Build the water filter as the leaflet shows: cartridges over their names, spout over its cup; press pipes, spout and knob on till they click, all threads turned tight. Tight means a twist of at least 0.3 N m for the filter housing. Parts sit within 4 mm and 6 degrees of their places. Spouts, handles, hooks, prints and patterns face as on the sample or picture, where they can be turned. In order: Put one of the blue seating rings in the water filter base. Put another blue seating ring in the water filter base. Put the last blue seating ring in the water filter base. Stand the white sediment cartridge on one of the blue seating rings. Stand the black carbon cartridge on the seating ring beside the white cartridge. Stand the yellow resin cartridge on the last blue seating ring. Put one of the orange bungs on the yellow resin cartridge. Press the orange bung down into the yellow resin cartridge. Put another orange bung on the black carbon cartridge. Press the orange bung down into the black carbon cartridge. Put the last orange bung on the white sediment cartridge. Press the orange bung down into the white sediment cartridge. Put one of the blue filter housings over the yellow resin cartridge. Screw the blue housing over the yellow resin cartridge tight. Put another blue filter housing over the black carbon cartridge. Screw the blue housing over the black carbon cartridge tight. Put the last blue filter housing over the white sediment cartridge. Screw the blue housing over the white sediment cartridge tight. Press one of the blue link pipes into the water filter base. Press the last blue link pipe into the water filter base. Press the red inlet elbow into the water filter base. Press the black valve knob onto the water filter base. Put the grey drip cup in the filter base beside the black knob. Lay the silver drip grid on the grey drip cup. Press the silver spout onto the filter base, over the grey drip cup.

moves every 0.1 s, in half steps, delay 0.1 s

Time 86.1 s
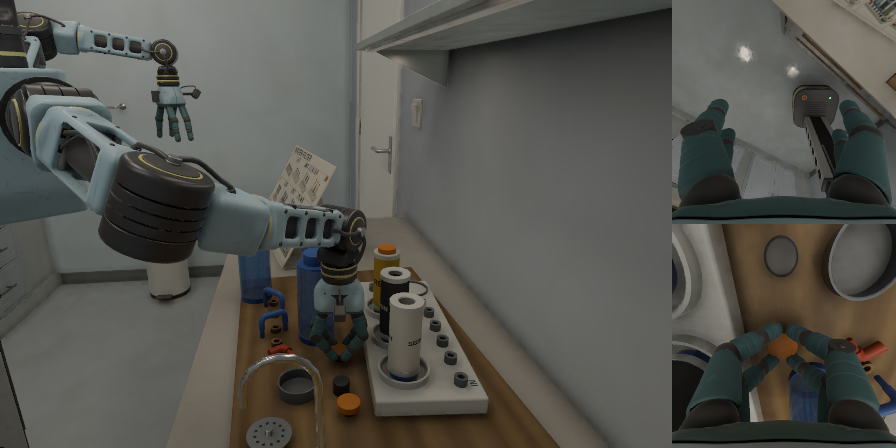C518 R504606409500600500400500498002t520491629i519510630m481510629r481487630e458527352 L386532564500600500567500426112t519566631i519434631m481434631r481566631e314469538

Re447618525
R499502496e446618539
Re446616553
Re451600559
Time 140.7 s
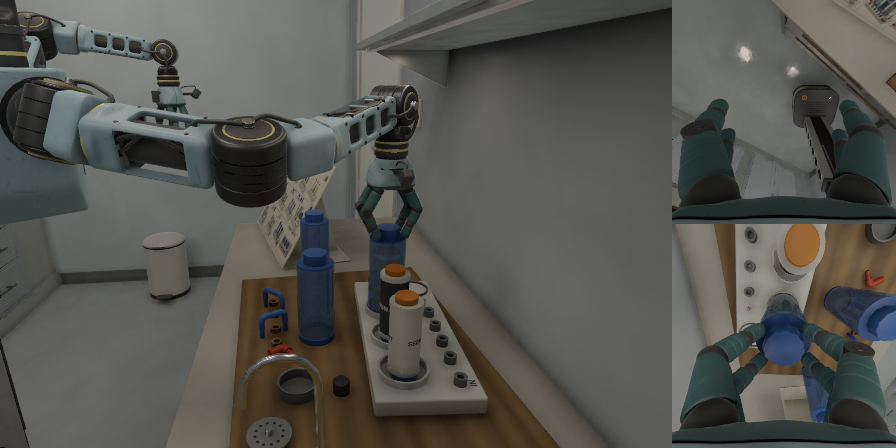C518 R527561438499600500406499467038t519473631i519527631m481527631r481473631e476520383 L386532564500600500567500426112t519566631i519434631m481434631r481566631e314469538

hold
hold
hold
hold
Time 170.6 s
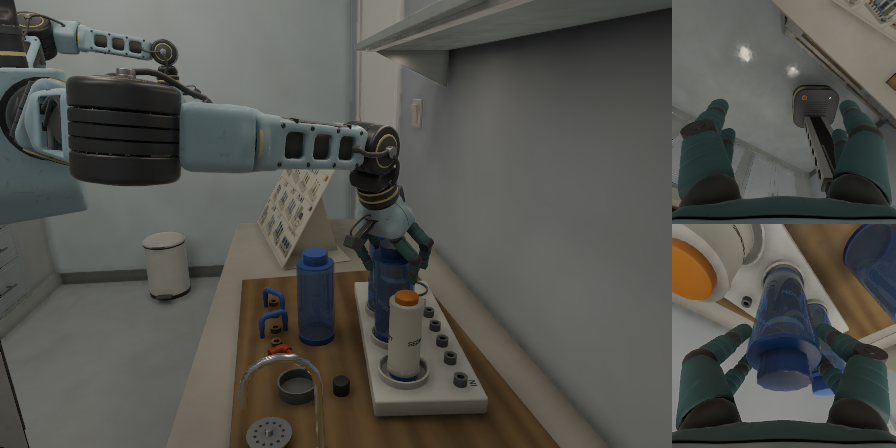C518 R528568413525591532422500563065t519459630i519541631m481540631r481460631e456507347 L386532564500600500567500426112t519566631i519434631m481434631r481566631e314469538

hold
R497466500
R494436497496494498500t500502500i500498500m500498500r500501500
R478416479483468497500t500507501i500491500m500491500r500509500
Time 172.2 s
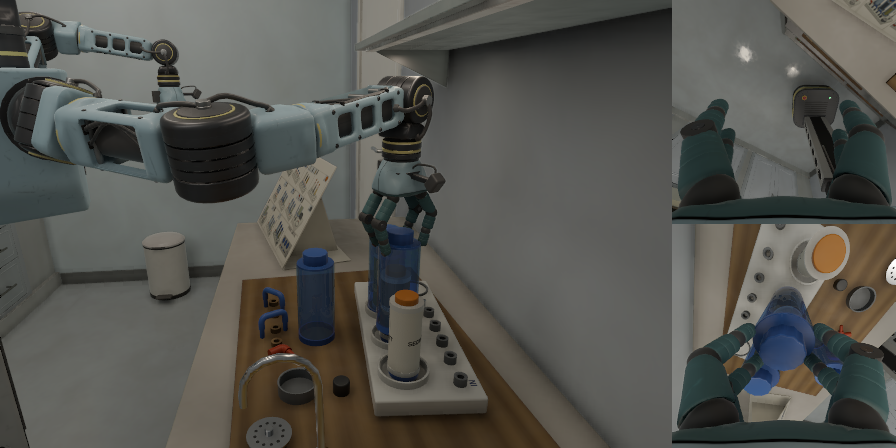C518 R528558414500600502415501447057t520464631i519537631m481530630r481470630e469514364 L386533564500600500567500426112t519566631i519434631m481434631r481566631e314469538

hold
Ri500470492m500479495r500521495
hold
R497498497t499521496i500467491m500477494r500524494
R497496500500500500500t499521495i500466490m500476494r500524493
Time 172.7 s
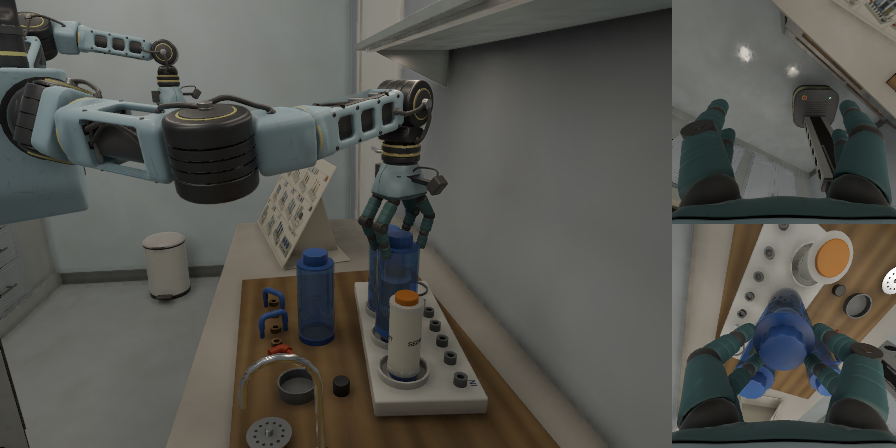C518 R528559414500600501418501443057t519464631i519537631m481530630r481470630e470514365 L386533564500600500567500426112t519566631i519434631m481434631r481566631e314469538

hold
hold
R497490497
R497478497
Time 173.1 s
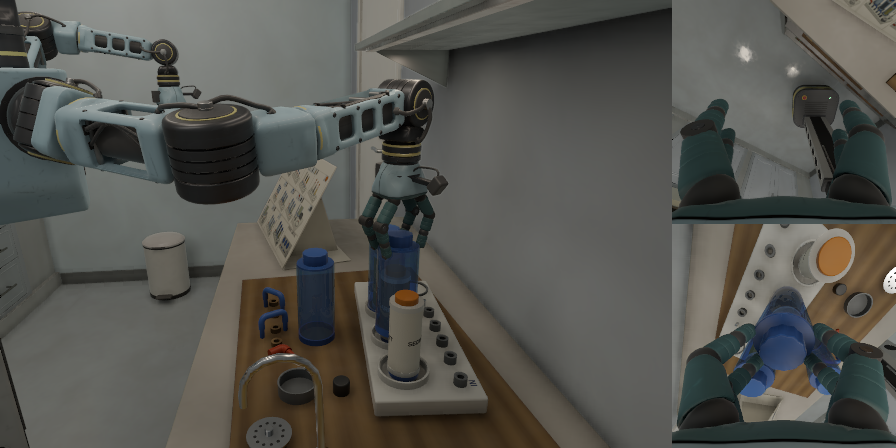C518 R528559415499600502418501443057t519464631i519537631m481530630r481470630e470514365 L386532564500600500567500426112t519566631i519434631m481434631r481566631e314469538

R497466497
R496458498
R496462498
hold
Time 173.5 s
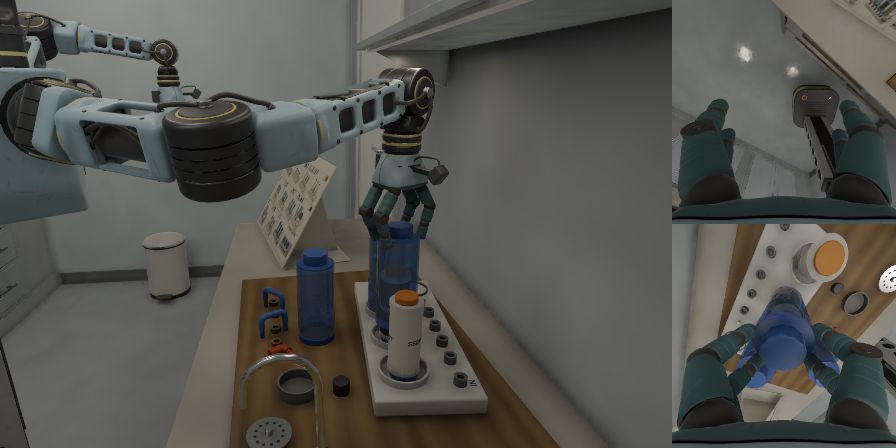C518 R528554415499600503418501443057t519464631i519537631m481530630r481470630e470514365 L386532564500600500567500426112t519566631i519434631m481434631r481566631e314469538

hold
hold
hold
R497498497501502499500
R496500498506506500500
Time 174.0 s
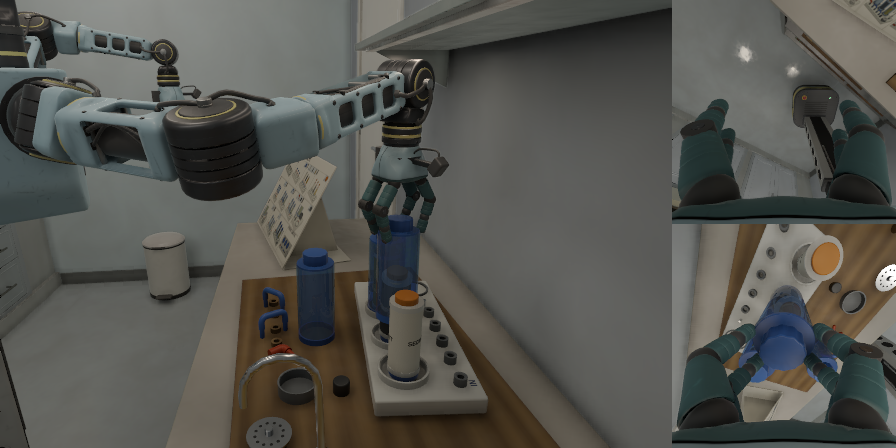C518 R528552415499600502418501443057t519464631i519537631m481530630r481471630e470513365 L386532564500600500567500426112t519566631i519434631m481434631r481566631e314469538

R496502498508508500500
R496504498508510500500
R496508498508508500500
R496512498507506502500r500522494
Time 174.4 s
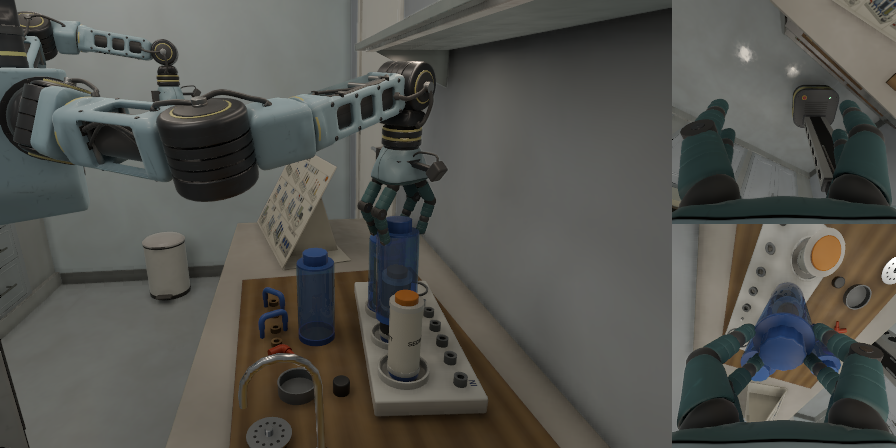C518 R528553414499600507415503447057t519464631i519537631m481530630r481471630e469513364 L386532564500600500567500426112t519566631i519434631m481434631r481566631e314469538

R497520500506504500500
R497526500
R497530500
R496530498t499522495r500519496
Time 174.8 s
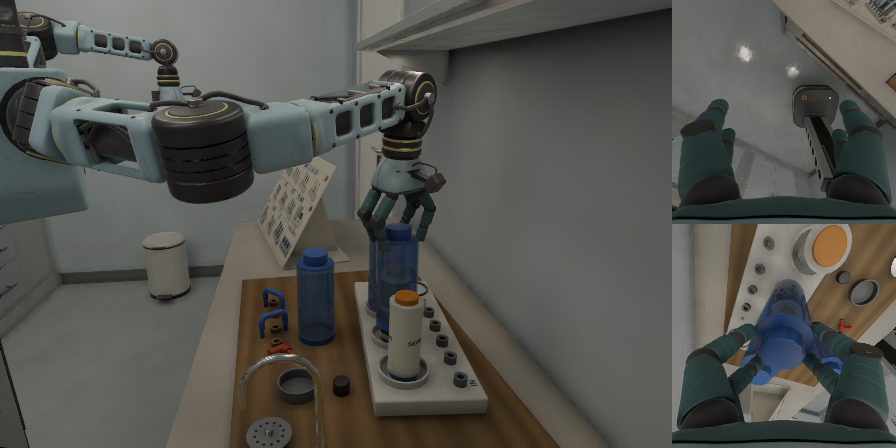C518 R527557415499599510414504449057t519463631i519536631m481529630r481473630e468513362 L386532564500600500567500426112t519566631i519434631m481434631r481566631e314469538

R496522498
hold
hold
hold
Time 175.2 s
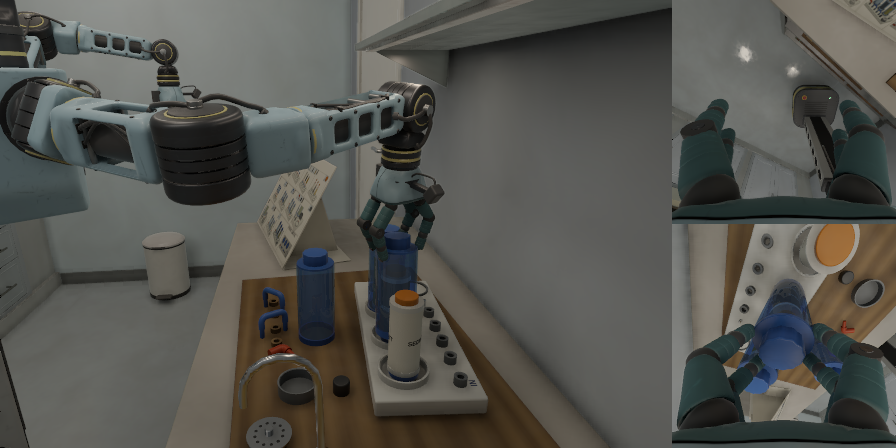C518 R527560415499599511414505449057t519463631i519536631m481529630r481473630e468514362 L386532564500600500567500426112t519566631i519434631m481434631r481566631e314469538

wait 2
R499504499
R499508499
R499512499
R499514499
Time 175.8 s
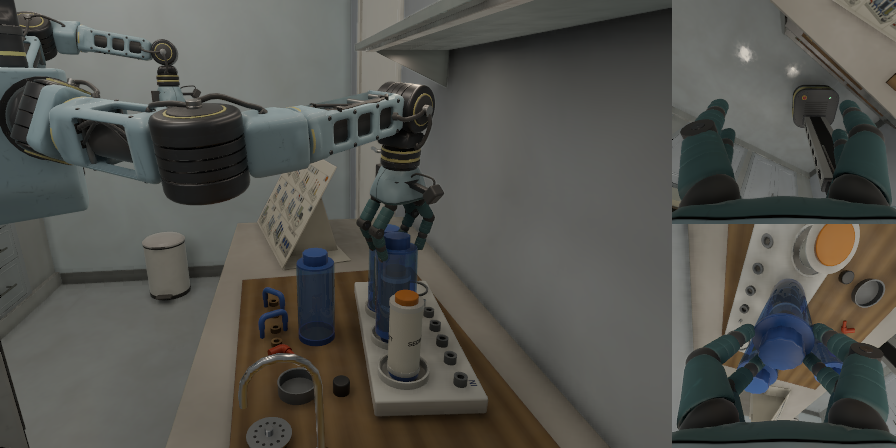C518 R527560415499599511414505449057t519463631i519536631m481529630r481473630e468514362 L386532564500600500567500426112t519566631i519434631m481434631r481566631e314469538

hold
R499516499t500517497i500474494m500482496r500514497
Rt500506499i500491499m500494499r500505499
R500514497t500499500i500501500m500501500r500499500
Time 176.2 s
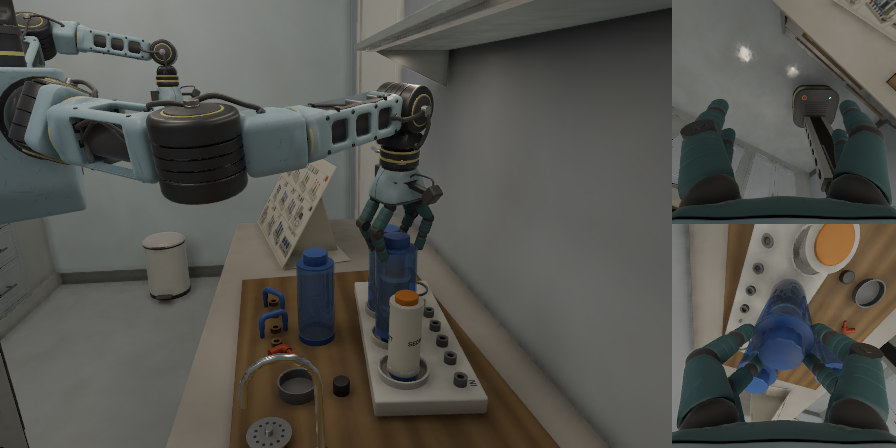C518 R527560415500599511414506449057t519463631i519536631m481529630r481473630e468514361 L386533564500600500567500426112t519566631i519434631m481434631r481566631e314469539

Rt500497500i500503500m500503500r500497500
Rt500495500i500505500m500505500r500495501
R500512500t499492500i500508500m500514500r500483501
Rt499492500m500514500r500481501
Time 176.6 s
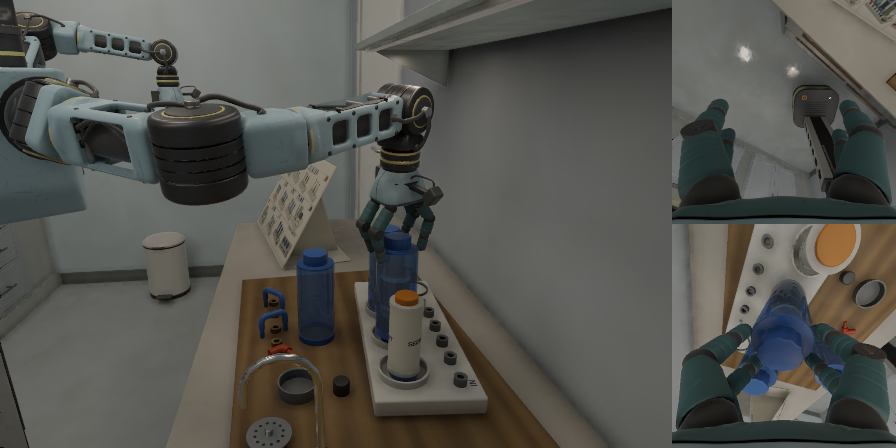C518 R527561415500599511414506449066t519458630i519540631m481533630r481470629e468514361 L386533564500600500567500426112t519566631i519434631m481434631r481566631e314469539

Rt499494500i500502500m500509500r500481501
Rt500498501r500487501
Rt500504501m500500501r500499501
Rr500504501
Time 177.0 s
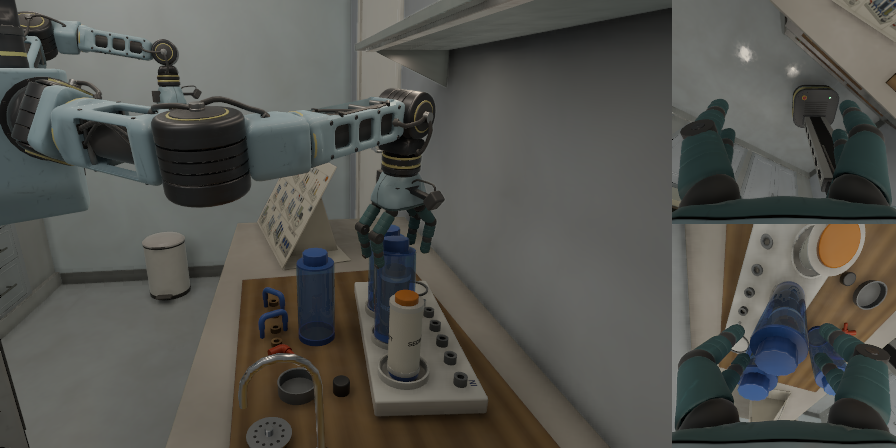C518 R528562415499599510414504449077t518451631i519544631m481544630r481450631e468514362 L387532564500600500567500426112t519566631i519434631m481434631r481566631e314469538

Rr500506500
Rr500505500
hold
hold
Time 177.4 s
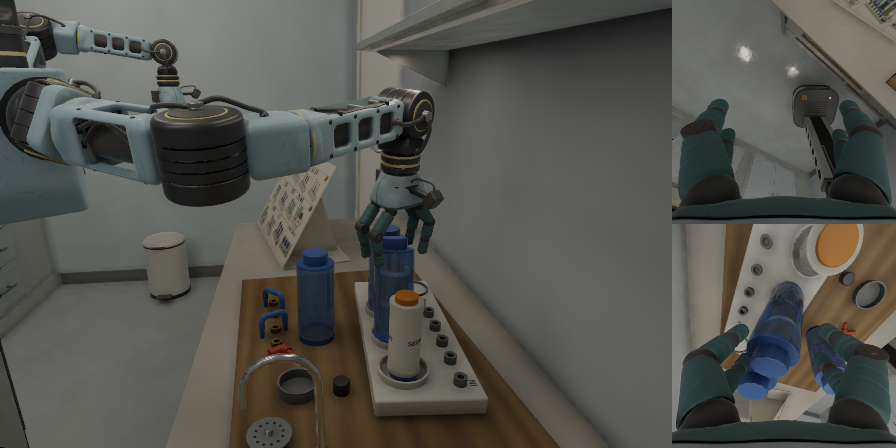C518 R527562415499599510414504449072t518456631i519544631m481543631r481455631e468514362 L386532564500600500567500426112t519566631i519434631m481434631r481566631e314469538

Rr500501500
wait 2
R497498506493506498500t500501500i500496500m500497500r500504500
R498496513485514498500t500508500i500487500m500487500r500514500e515500525
R498494518479518498500t500515498i500476497m500477497r500524497
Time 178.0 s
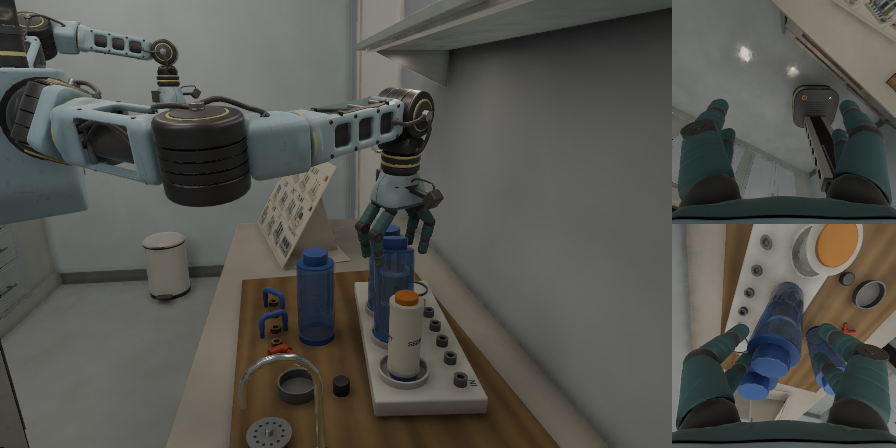C518 R527562415500600509413504450070t518456631i519542631m481542631r481457631e468514362 L386532564500600500567500426112t519566631i519434631m481434631r481566631e314469538

R499492520476522498500t500515498i500476496m500476496r500525496
R499492520475522496500t500519496i500474493m500474493r500526493
R499492523475522496500t500498501i500509502m500508501r500492502
R498492521475522496500t500494502i500515503r500485503
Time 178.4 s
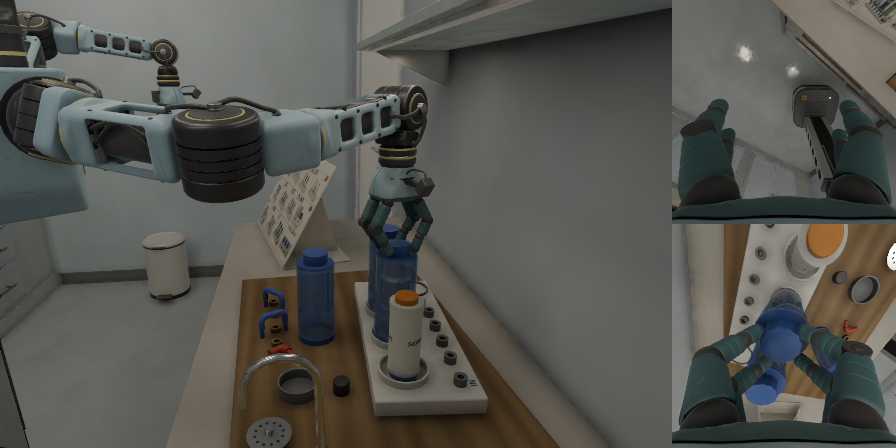C518 R528561418501600496408499460031t518474629i519521629m481516627r481482628e471515367 L386532564500600500567500426112t519566631i519434631m481434631r481566631e314469538

R498492521475520496500t500494502i500514503m500515504
R498494518477518496500t500499501i500506501r500493501
R499494514483516497500t500501500i500500499m500500501r500500501
R500498508t500506499i500489498m500490499r500511499
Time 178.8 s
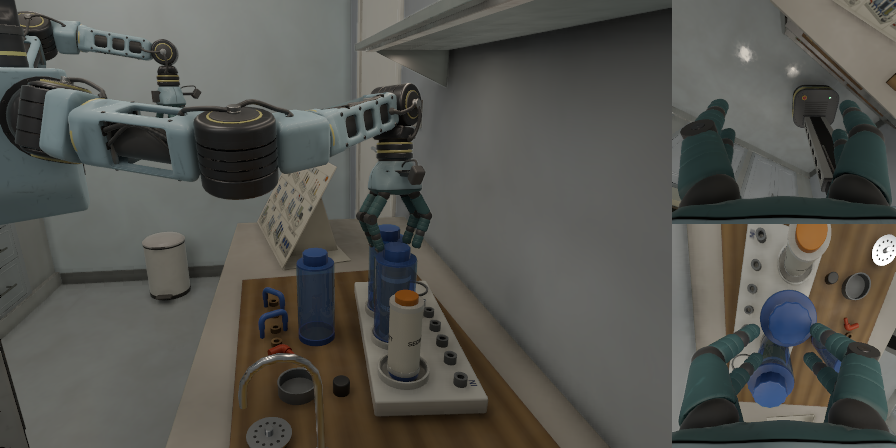C518 R528560421501598482404496471051t518468632i519535632m481531631r481467631e474516375 L386532564500600500567500426112t519566631i519434631m481434631r481566631e314469538

R497500503494506500500t500513497i500477495m500479495r500522495
R497502500t500521493i500466489m500468488r500533488
Rt500498501i500502501m500505501r500496501
Ri500506501
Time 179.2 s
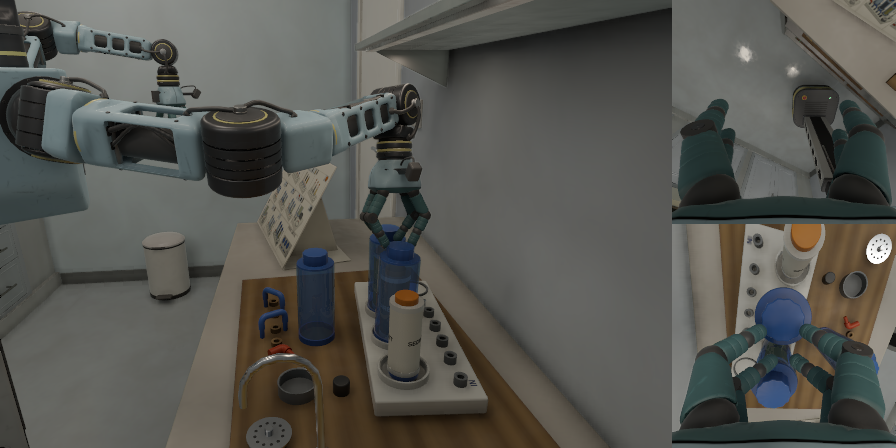C518 R528560422501598479403495475032t518475630i519523630m481509626r481490626e475516378 L386532564500600500567500426112t519566631i519434631m481434631r481566631e314469538

Rt500497502i500503502m500506506r500494506
Ri500501501m500499502r500501502
Rt500501500i500500501m500495500r500505500
Ri500500499m500495500r500506500
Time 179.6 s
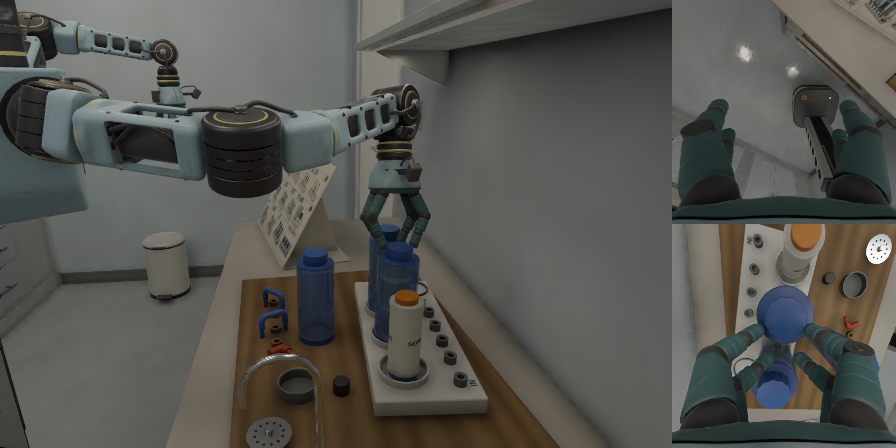C518 R528560422501598479403495475040t518472632i519528632m481518631r481481631e475516378 L386532564500600500567500426112t519566631i519434631m481434631r481566631e314469538

Rt500509498i500487497m500489496r500511496
Rt500517495i500475492m500478490r500522490
Rt500523491i500465485m500470483r500529483
Rt500515495i500477492m500484492r500515492
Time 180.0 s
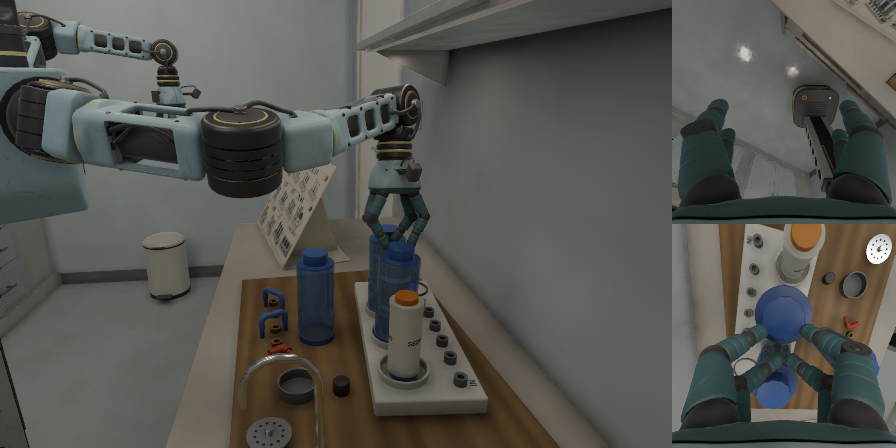C518 R528560422501598479403495475030t518477630i519523631m481506627r481494627e475516378 L386532564500600500567500426112t519566631i519434631m481434631r481566631e314469538

Rt500515495r500512494
Ri500476491r500513494
Rm500487494
Rt500516495i500475490m500486493r500514493
Ri500474490m500485492r500515492
hold
Rt500517494i500473489m500484491r500516491
Rt500509498i500486496m500492496r500508496
Rt501500500i500501500m500501500r500499500
Rt500498500i500502500m500502500r500498500
Rt500496500i500504500m500504500r500496500
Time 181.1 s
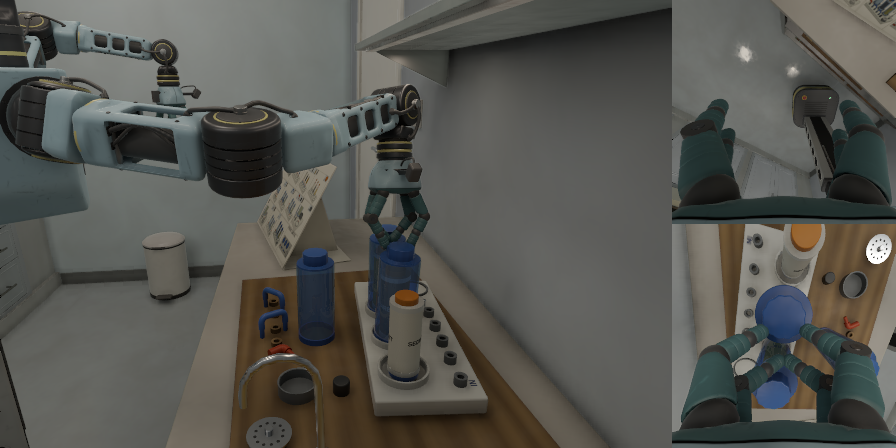C518 R528560422501598479403495475032t518477630i519525631m481506628r481493628e475516378 L386532564500600500567500426112t519566631i519434631m481434631r481566631e314469538

Rt500489500i500510500m500517502r500483502
Rt500487501i500514500m500523503r500477503
Rt500493501i500510500m500522503r500479503
Rt500499500i500505500m500515501r500486501
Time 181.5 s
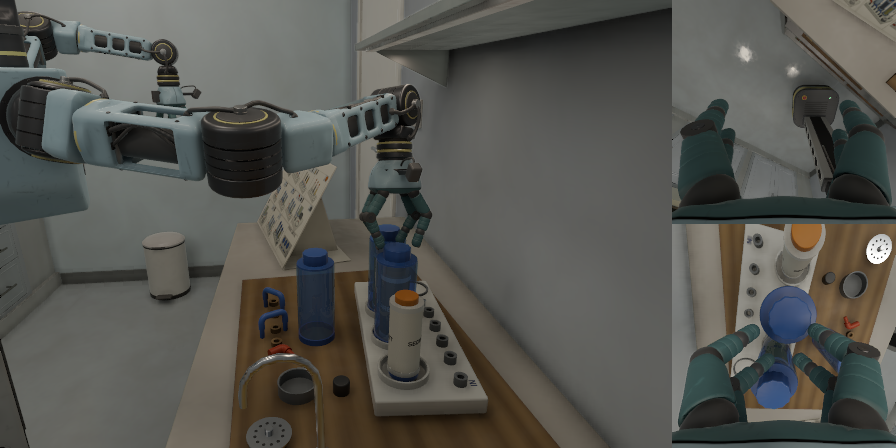C518 R528560422501598479403495475053t518465631i519535631m481522630r481477630e475516378 L386532564500600500567500426112t519566631i519434631m481434631r481566631e314469538

Ri500498500r500492501
Rt500501500m500504500
Ri500497500
hold
Rm500501500
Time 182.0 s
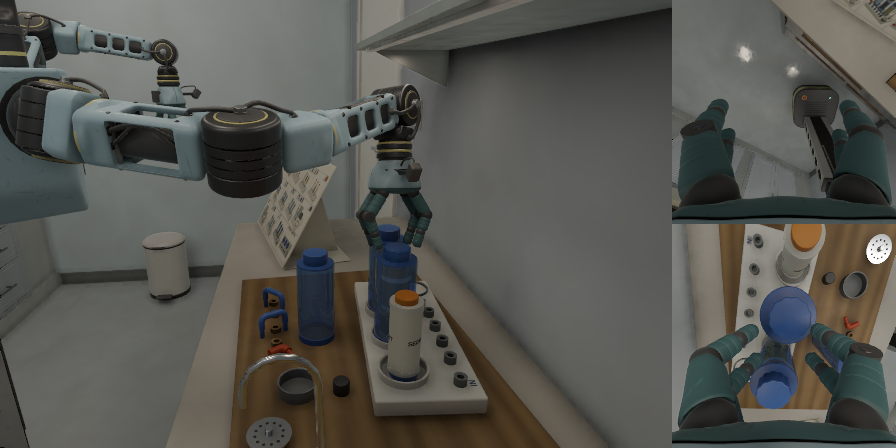C518 R528560422501598479403495475052t518466631i519535631m481533631r481467631e475516378 L386532564500600500567500426112t519566631i519434631m481434631r481566631e314469538

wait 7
R498492489t500498500i500501500m500502500r500497500
R498486480503496500500t500499500i500500501m500501500r500499500
R498486474510486502500i500499500
R498492474517474503500t500501500m500499500r500501500
R498498474524466505500t500506499i500491498m500491499r500509498
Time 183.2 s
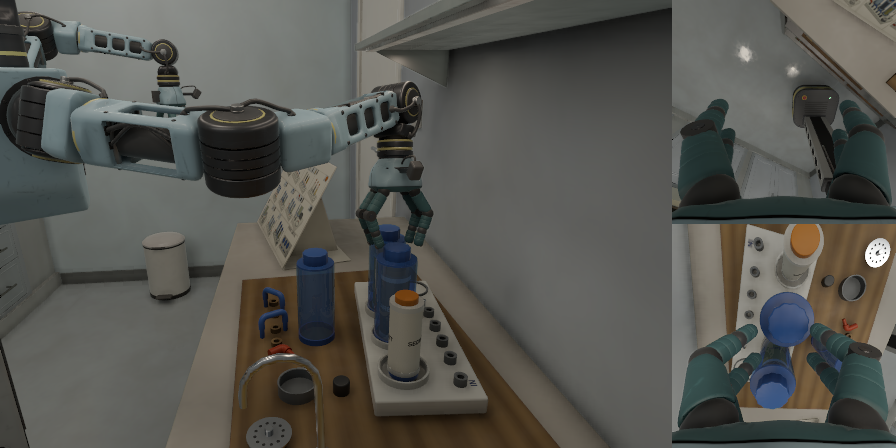C518 R528559420501598480404496472053t518465631i519535631m481535631r481465631e474515376 L386533564500600500567500426112t519566631i519434631m481434631r481566631e314469538

R500502476527462505500t500504500i500497500m500497500r500504500
R499504479525462504500t500507499i500490499m500490499r500510499
R498506480523468504500t500503501i500499501m500499501r500501501
R499512484515478502500t500506499i500490498m500490498r500510498
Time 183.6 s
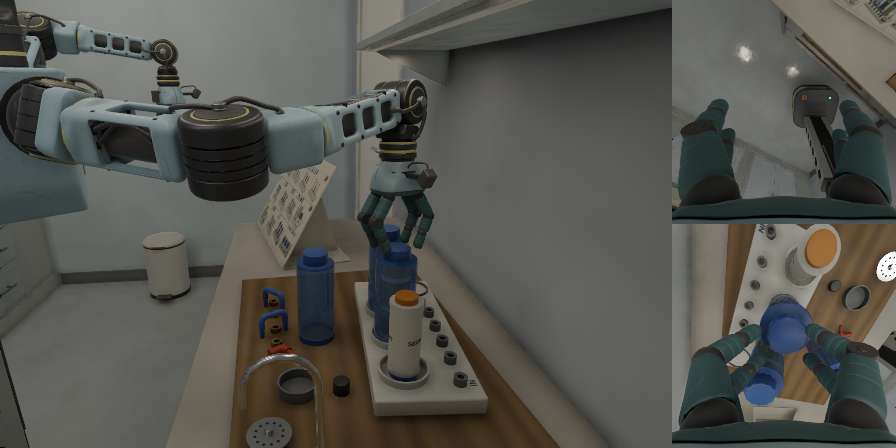C518 R528559416501600493411498454043t518470631i519529631m481529630r481471631e471515368 L386532564500600500567500426112t519566631i519434631m481434631r481566631e314469538

R499516487t500500501i500501501m500501501r500498501
Rt500499500r500498500
Ri500504501
hold
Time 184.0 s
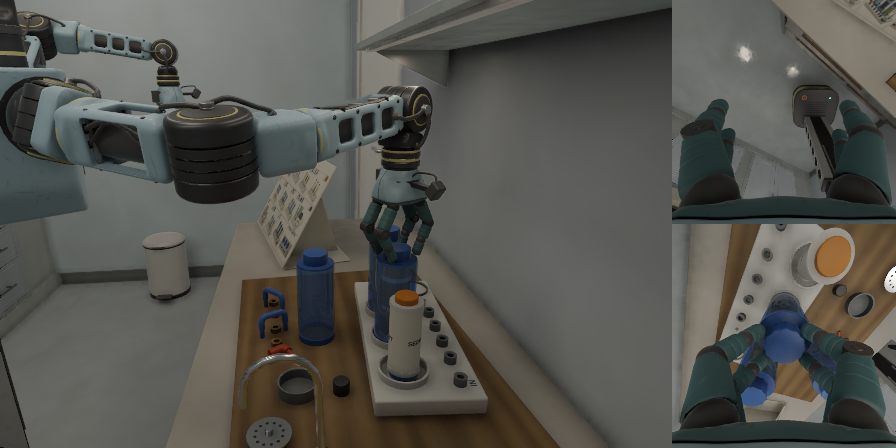C518 R528562414500600500416500446037t518473631i519526631m481526631r481474631e470514365 L386532564500600500567500426112t519566631i519434631m481434631r481566631e314469538

R496500498t500506500i500494500m500494500r500506500
Rt500512500i500488500m500488500r500512500
Rt500512500i500488500m500488500
Rt500503500i500497500m500498500r500503500
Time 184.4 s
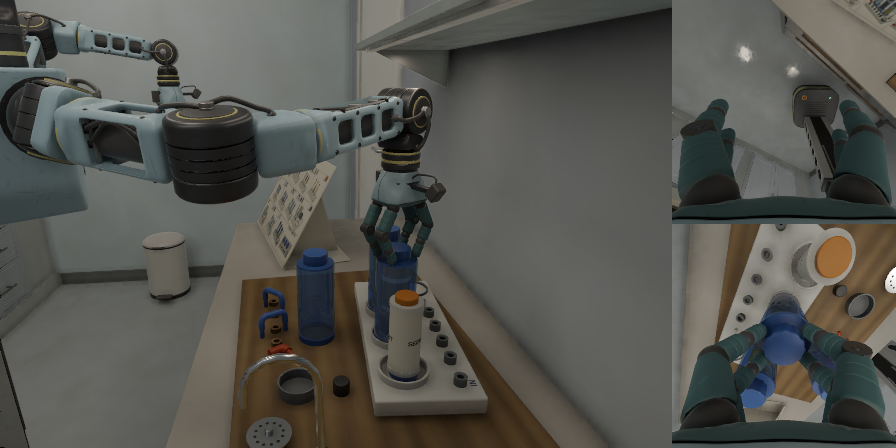C518 R528562414500600500416500446031t518477631i519524631m481523631r481476631e469514364 L386532564500600500567500426112t519566631i519434631m481434631r481566631e314469538

Rt500506497i500488495m500490496r500509496
Rt500514493i500476488m500478489r500520490
Rt500517492i500473487m500475488r500524489
Rt500513495i500480492m500482492r500517493
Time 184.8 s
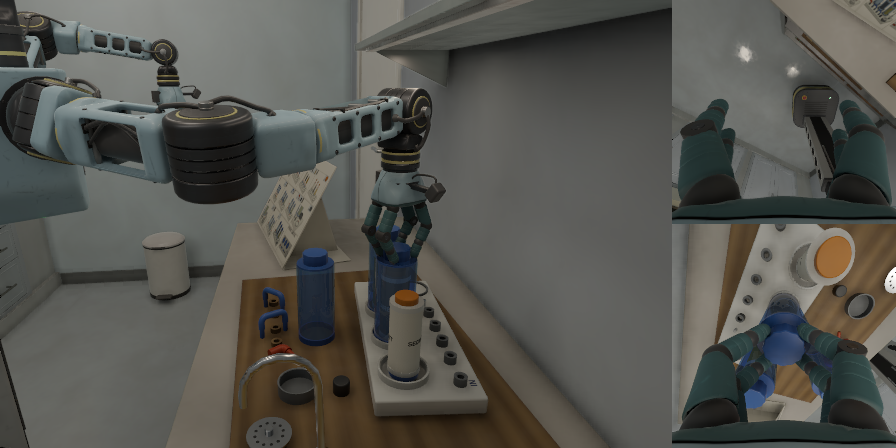C518 R528562414500600500416500446025t519479631i519520631m481519631r481481630e469514365 L386532564500600500567500426112t519566631i519434631m481434631r481566631e314469538

hold
Rr500517493
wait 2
R497494500
R497490500
R497486500
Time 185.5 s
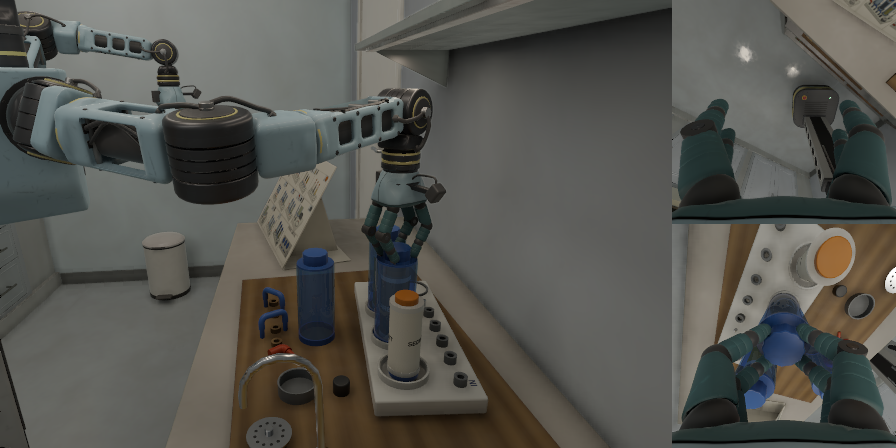C518 R528562414500600500416500446024t519480630i519520630m481518630r481481630e469514364 L386532564500600500567500426112t519566631i519434631m481434631r481566631e314469538

R497484500
R497484500
R497484500
R500486500i500479492m500481492r500519492
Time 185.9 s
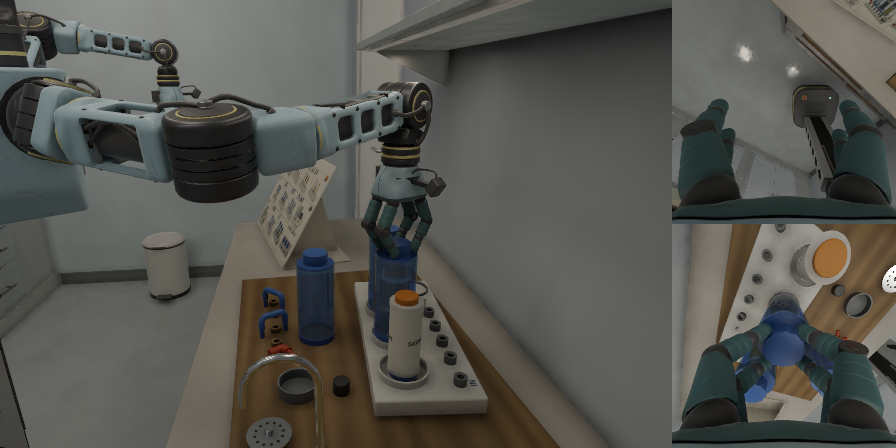C518 R528560414500600500416500446024t519480630i519520630m481518630r481481630e470514365 L386532564500600500567500426112t519566631i519434631m481434631r481566631e314469538

R499482499t500515494i500475489m500477490r500522490
R497496500t500517493i500472487m500474487r500525488
Ri500471486m500473486r500526487
Rt499517493
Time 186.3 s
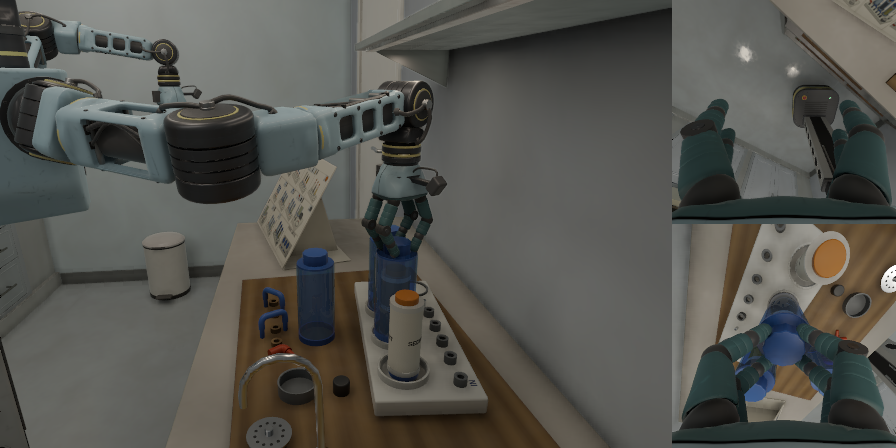C518 R528559414500600500416500446023t519480630i519520630m481518630r481482630e470514365 L387532564500600500567500426112t519566631i519434631m481434631r481566631e314469538

Rm500474487
hold
R499500499
hold
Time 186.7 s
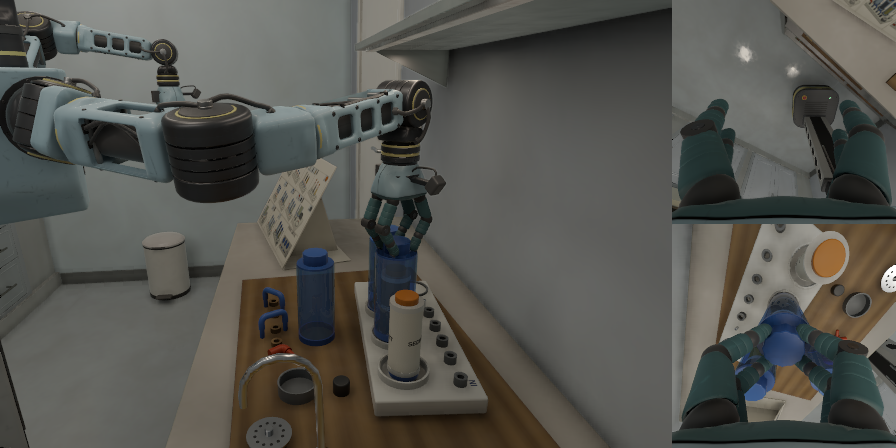C518 R528559414500600500416500446023t519480629i519520630m481518630r481482630e470514365 L386532564500600500567500426112t519566631i519434631m481434631r481566631e314469538

R499496499t499515495i500475489m500477490r500522490
R499494499500502500500t499513495i500477490m500479491r500520491
R499494499500504500500t499512496i500479491m500481492r500518492
R499496499500506500500t500511496i500480492m500482492r500517493
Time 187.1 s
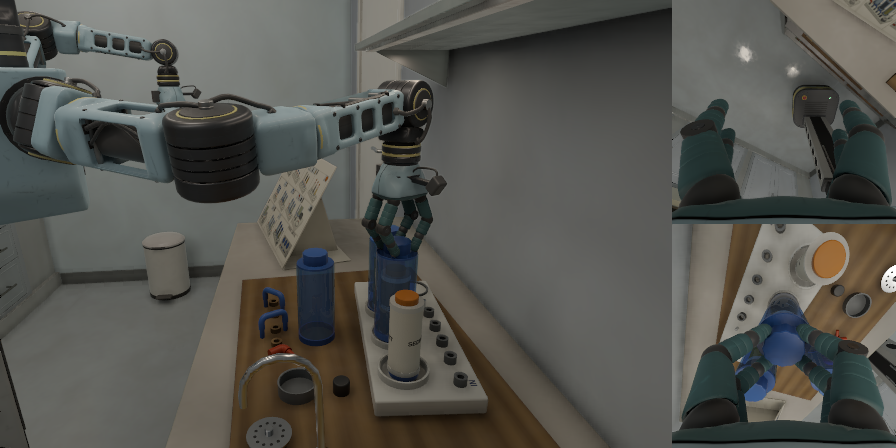C518 R528559414500600500416500446023t519480630i519520630m481518630r481482630e470514365 L386532564500600500567500426112t519566631i519434631m481434631r481566631e314469538

R499496499501508499500i500481492m500483493
R499498499501510499500t500510497i500481493r500516494
R497498500500516500500t499510497i500482493m500484494
R497498500500524500500m500485494r500515494
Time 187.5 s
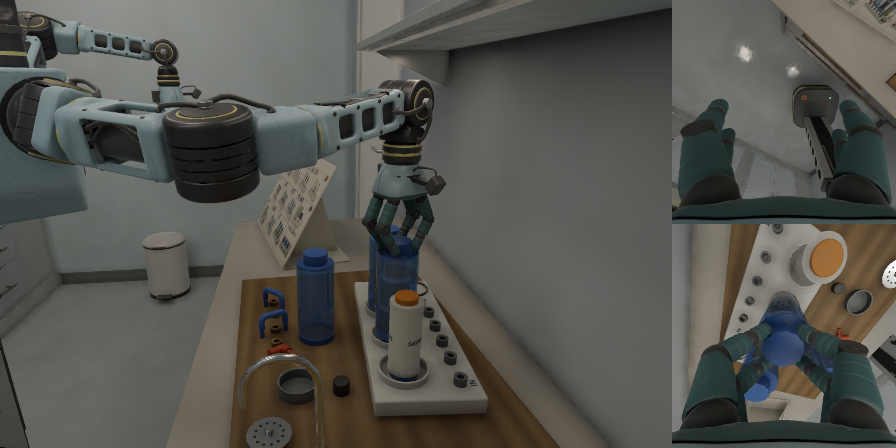C518 R528559414500600501413500450024t519480630i519520630m481518630r481481630e470514365 L386532564500600500567500426112t519566631i519434631m481434631r481566631e314469538

R497498500500544500500
R497498500500568500500
R497498500500596500500
R497498500500620500500i500483494
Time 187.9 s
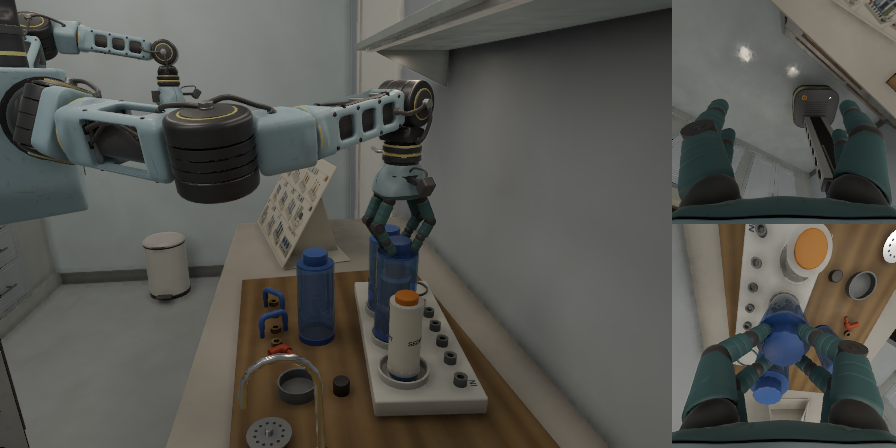C518 R528559414500600500404500474024t519480630i519520630m481518630r481481630e470514365 L386532564500600500567500426112t519566631i519434631m481434631r481566631e314469538

R497498500500638500500
R497498500500646500500
R497498500500650500500
R497498500500652500500
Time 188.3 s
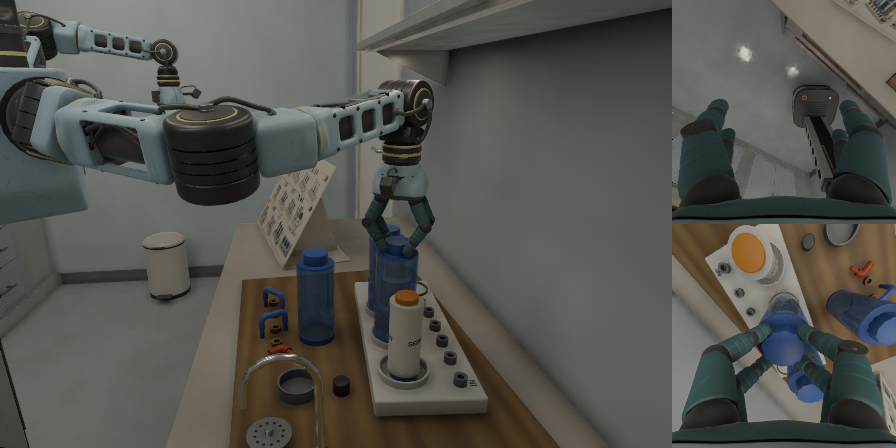C518 R528559414500600500411500545024t519480630i519520630m481518630r481481630e470515365 L386532564500600500567500426112t519566631i519434631m481434631r481566631e314469538

R497498500500652500500
R497498500500652500500e501496501
R497498500500652500500
R497498497500652500500
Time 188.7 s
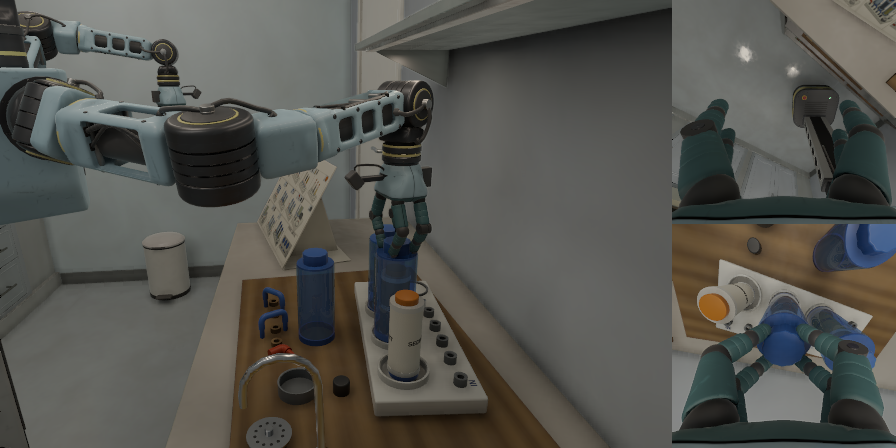C518 R528560414500600500474500596024t519480630i519520630m481518630r481481630e470515365 L386532564500600500567500426112t519566631i519434631m481434631r481566631e314469538

R499496499503652500500
R499496499503652500500
R497496500500652500500
R497496500500652500500
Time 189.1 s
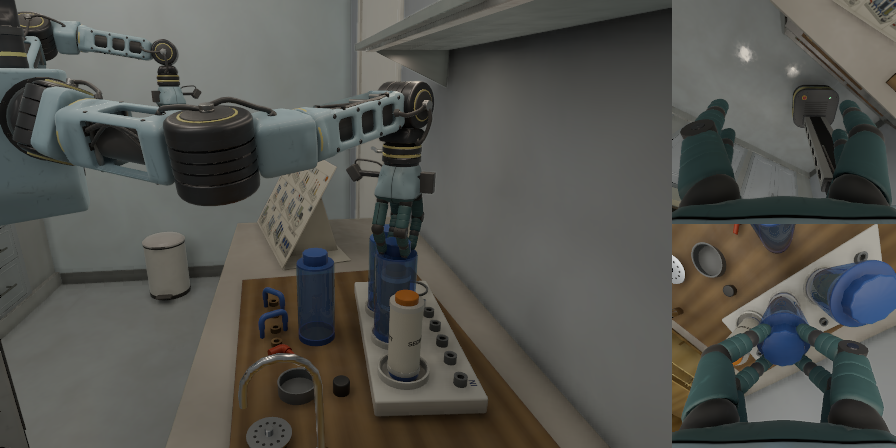C518 R528560414500600500554500584024t519480630i519520630m481518630r481481630e470515365 L386532564500600500567500426112t519566631i519434631m481434631r481566631e314469538

R497496500500652500500m500486495
R497496500500652500500
R497496500500654500500
R497496500500654500500e501496501
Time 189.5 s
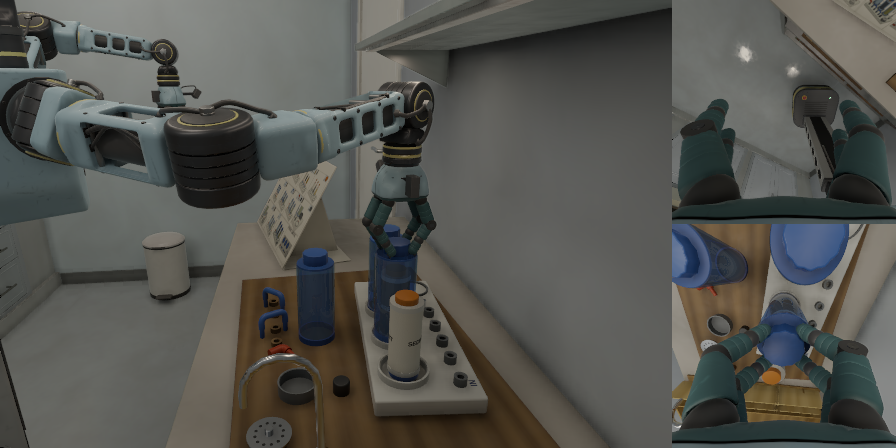C518 R528560413500600500598500517024t519480630i519520630m481518630r481481630e470515365 L386532564500600500567500426112t519566631i519434631m481434631r481566631e314469538

R499496501501654499500
R499496501501652499500
R499496501500652500500
R499496501500652500500
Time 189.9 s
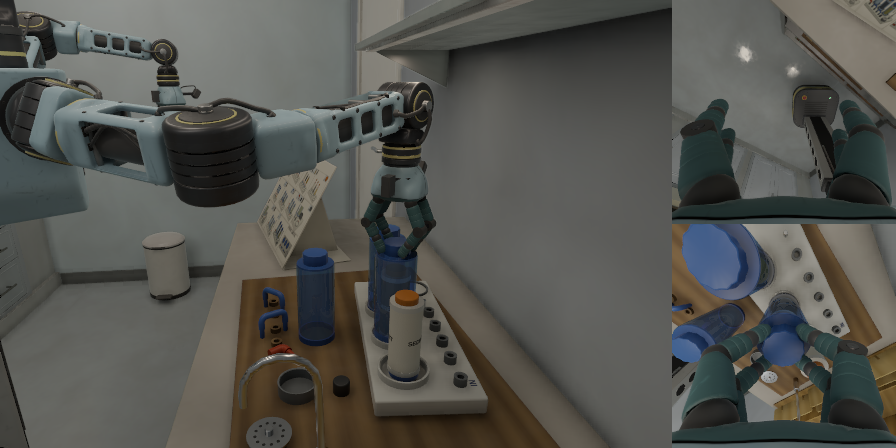C518 R528560413500600500579500438024t519480630i519520630m481518630r481481630e470515365 L386532564500600500567500426112t519566631i519434631m481434631r481566631e314469538

R500496500500652500500
R500496500500652500500
R500496500500652500500
R500496500500652500500t500509497i500484494r500514495
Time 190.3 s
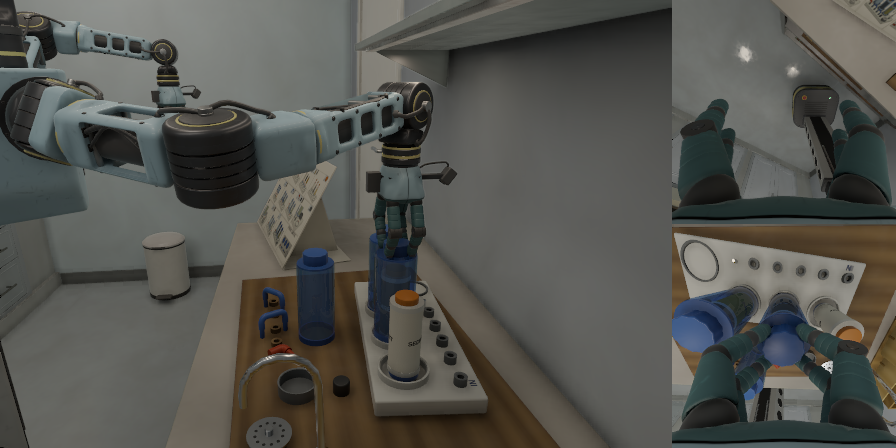C518 R528560414500600500507500400024t519480630i519520630m481518630r481481630e470515365 L386532564500600500567500426112t519566631i519434631m481434631r481566631e314469538

R500496500499622499500t500504499i500492498m500493498r500507498
R500496500499570499500t500499500i500501500m500501500r500499500
R500496500500510500500t500497500i500502500m500502500r500497500
R501498499500462500500t500495500i500504500m500504500r500495500
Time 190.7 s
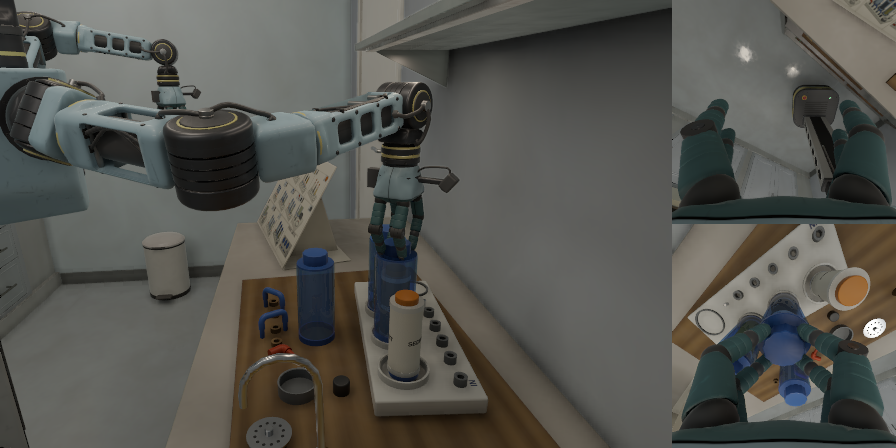C518 R528560414500600500449500414027t519479630i519522631m481520631r481480630e470516365 L386532564500600500567500426112t519566631i519434631m481434631r481566631e314469538

R500498497500418500500e501494501
R500498497500384500500t500498500
R499498499500360500500
R499500499500350500500
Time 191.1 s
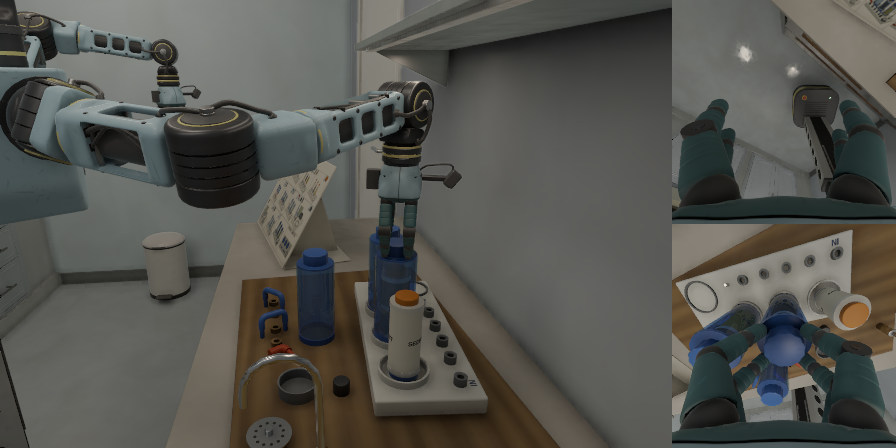C518 R528560414500600500490500400034t519475630i519525631m481523631r481476630e470515365 L386532564500600500567500426112t519566631i519434631m481434631r481566631e314469538

R497500500501346499500m500500499
R497498500501344499500
R496498498501342499500
R496498498500342500500
